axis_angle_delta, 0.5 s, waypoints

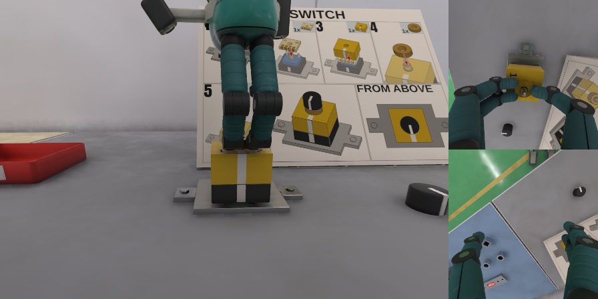R 489 -235 176, 0 0 -100, 0 100 0, 126, tips 0 -75 146, 12 74 147, -12 74 147. L 367 125 56, 0 0 -100, 85 53 0, 18, tips 0 20 129, 12 -16 131, -12 -15 131. Base. Camera 172 42 105, 86 44 -24, 45 -89 0

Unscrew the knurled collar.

right position: 0.0 0.1 0.0
left position: 0.1 0.1 0.0; rotation: 0.00 0.00 1.00 45.1; gripper: 0.3; thumb: 0.0 -1.5 -0.8; index: 0.0 1.5 -0.8; middle: 0.0 1.4 -0.8
base: 0.0 0.0 0.0
